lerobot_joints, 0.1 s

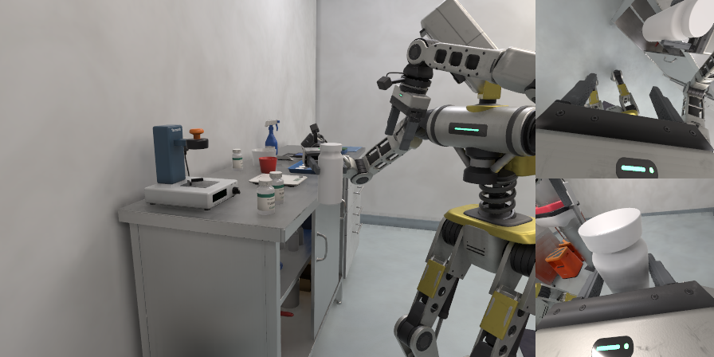R joints 18 46 -2 109 -67 71 -52, 436 -177 1052, 24 94 -24, 97 -25 0, 70. L joints 112 24 -78 106 -66 86 68, 347 -12 1154, 5 -30 -95, -34 -90 26, 94. Torso joints 412. Camera 1023 721 1257, -39 -90 -21, -92 40 -2
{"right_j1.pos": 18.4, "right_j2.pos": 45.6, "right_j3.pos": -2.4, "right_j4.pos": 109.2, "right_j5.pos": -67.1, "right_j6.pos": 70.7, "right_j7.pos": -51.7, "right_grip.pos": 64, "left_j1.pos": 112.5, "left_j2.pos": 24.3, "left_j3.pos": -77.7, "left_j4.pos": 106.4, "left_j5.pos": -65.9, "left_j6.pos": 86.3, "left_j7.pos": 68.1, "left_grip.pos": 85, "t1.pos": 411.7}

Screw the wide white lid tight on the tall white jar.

{"right_j1.pos": 14.0, "right_j2.pos": 42.9, "right_j3.pos": -5.8, "right_j4.pos": 114.1, "right_j5.pos": -70.9, "right_j6.pos": 66.9, "right_j7.pos": -52.6, "right_grip.pos": 51, "left_j1.pos": 113.6, "left_j2.pos": 21.0, "left_j3.pos": -81.0, "left_j4.pos": 104.7, "left_j5.pos": -66.7, "left_j6.pos": 86.7, "left_j7.pos": 76.9, "left_grip.pos": 85, "t1.pos": 411.7}
